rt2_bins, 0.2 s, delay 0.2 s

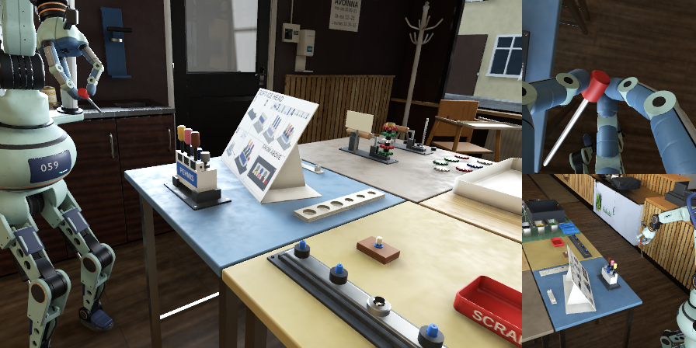R 486 -212 290, 42 -18 -89, -72 -66 -21, 8, tips 0 -26 146, 5 1 147, -5 1 147. Base. Camera 1132 -711 378, -38 87 -33, 91 41 4

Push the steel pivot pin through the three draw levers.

0 128 128 128 128 128 128 208 128 128 128 128 128 128 128 128 128 140 102 145
